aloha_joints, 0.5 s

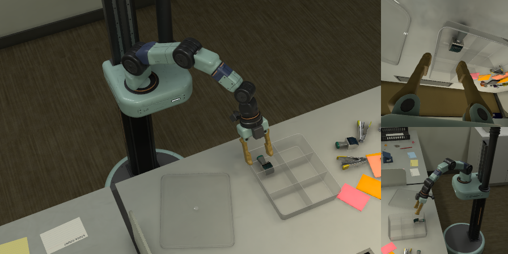R joints -35 52 65 -14 42 43, 462 234 98, 39 6 -92, -2 100 6, 56. Torso joints 649. Camera 1326 -342 1463, -59 24 -77, 40 91 -3
[-0.606, 0.906, 1.141, -0.249, 0.742, 0.755, 0.56, 0.649]

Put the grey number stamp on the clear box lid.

[-0.686, 1.121, 0.729, -0.282, 0.981, 0.759, 0.56, 0.649]
